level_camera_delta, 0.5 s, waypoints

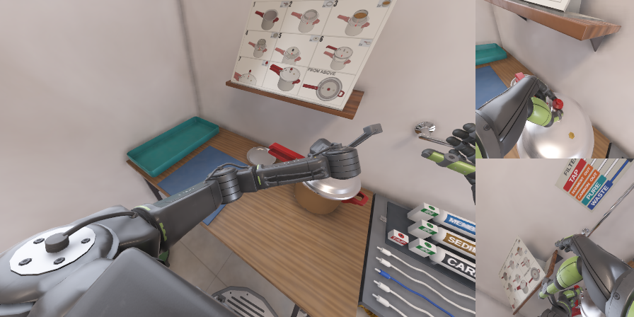R 373 172 219, -46 -16 88, 89 -10 45, 96, tips 15 -12 123, 21 106 124, 4 106 125, -13 107 122, -28 104 102. L 334 383 416, 66 69 30, 41 1 -91, 9, tips 15 -30 124, 15 -63 125, 7 -45 63, -10 -42 56, -22 -41 51. Base. Head 26 44. Camera 645, 0 69 72, 100 0 0

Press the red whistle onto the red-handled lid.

R500500500 L518508500500500500491t502485496i502514496m500500500r500500500l500500500 B500500500
